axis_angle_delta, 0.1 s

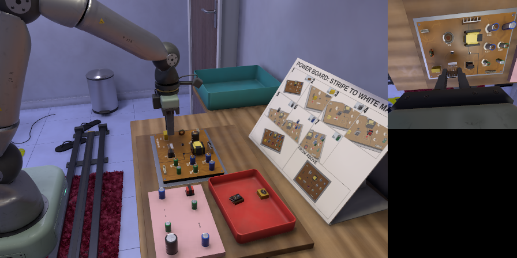R 476 137 93, 0 0 -100, 0 -100 0, 23. Base. Camera 381 -693 561, 17 85 -49, 98 -21 -1

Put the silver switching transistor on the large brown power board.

position: 0.0 -0.1 -1.2; gripper: 2.1
base: 0.0 0.0 0.0
